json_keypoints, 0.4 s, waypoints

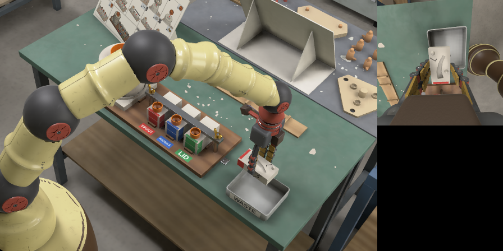R 680 -205 90, 1 1 -100, -99 -12 -1, 55. Camera -153 -745 1316, 46 47 -75, 76 -65 6
{"arm": {"points": [678.0, -205.3, 209.5, 716.9, -200.1, 90.1, 642.4, -209.2, 89.0]}}

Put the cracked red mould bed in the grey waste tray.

{"arm": {"points": [651.7, -223.6, 213.5, 684.9, -218.2, 93.8, 620.5, -229.4, 93.3]}}
